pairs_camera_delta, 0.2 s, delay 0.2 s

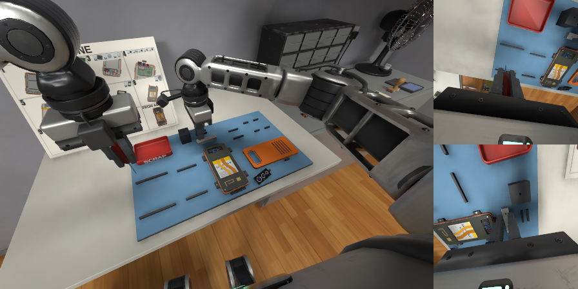R -55 -34 508, 0 68 74, -41 -67 62, 11. L -182 28 313, 0 67 74, 91 -30 27, 12. Base. Head -15 47. Camera 405, 0 -68 -74

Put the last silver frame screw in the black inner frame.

R: position x=+0 y=+9 z=+10 rotation rx=+0.1 ry=+0.1 rz=+0.1 | L: position x=+0 y=+0 z=+0 grip=-12 | base forward=+0 left=+0 turn_left=+0.0 | head pan=-0.1 tilt=+0.0
